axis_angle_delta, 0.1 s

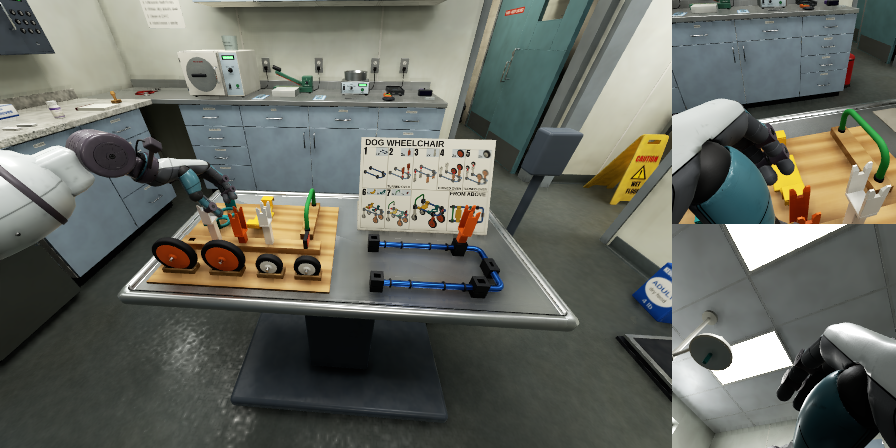R 599 -557 308, 57 81 13, 0 -16 99, 50, tips 22 23 153, 30 93 155, 6 93 155. L 816 337 167, 3 -50 -86, -100 -1 -3, 51, tips 21 -22 153, 34 -94 155, 9 -94 154. Base. Head 3 36. Camera 262 5 510, 81 4 -59, 5 -100 0

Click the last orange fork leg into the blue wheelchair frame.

right position: 0.0 0.0 0.0; gripper: 5.1; index: 0.0 0.0 0.0; middle: 0.0 0.0 0.0
left position: 0.0 -0.4 -0.8; rotation: 0.97 0.22 0.05 0.1; gripper: 5.2; thumb: 0.0 -0.1 0.0; index: 0.0 0.0 0.0; middle: 0.0 0.0 0.0
base: 0.0 0.0 0.0
head: -0.2 0.1
